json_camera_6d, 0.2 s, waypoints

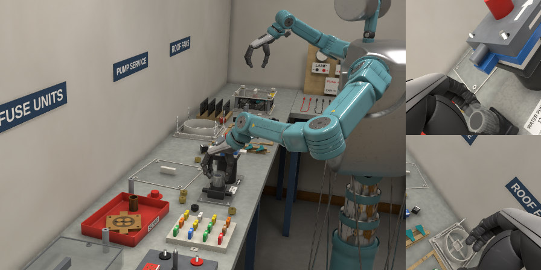R 235 -304 2048, -4 95 32, -100 -4 -2, 36, tips 14 21 124, 24 72 125, 6 73 125. L 51 133 1552, -3 96 29, 87 17 -46, 39, tips 16 -20 124, 24 -74 125, 5 -74 125. Base. Camera 699, 4 -95 -32
{"right": {"position": [0.235, -0.304, 2.048], "rotation": [0.002, 0.321, -0.947, -0.999, -0.040, -0.016], "gripper": 0.036, "thumb": [0.014, 0.021, 0.124], "index": [0.024, 0.072, 0.125], "middle": [0.006, 0.073, 0.125]}, "left": {"position": [0.051, 0.133, 1.552], "rotation": [0.494, -0.238, 0.836, 0.869, 0.174, -0.464], "gripper": 0.039, "thumb": [0.016, -0.020, 0.124], "index": [0.024, -0.074, 0.125], "middle": [0.005, -0.074, 0.125]}, "base": [0.000, 0.000, 0.000]}

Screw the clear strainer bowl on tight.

{"right": {"position": [0.235, -0.304, 2.048], "rotation": [0.002, 0.321, -0.947, -0.999, -0.040, -0.015], "gripper": 0.036, "thumb": [0.015, 0.021, 0.124], "index": [0.024, 0.073, 0.125], "middle": [0.006, 0.073, 0.125]}, "left": {"position": [0.051, 0.134, 1.552], "rotation": [0.768, -0.170, 0.618, 0.640, 0.244, -0.728], "gripper": 0.025, "thumb": [0.017, -0.043, 0.118], "index": [0.023, -0.062, 0.123], "middle": [0.006, -0.063, 0.122]}, "base": [0.000, 0.000, 0.000]}
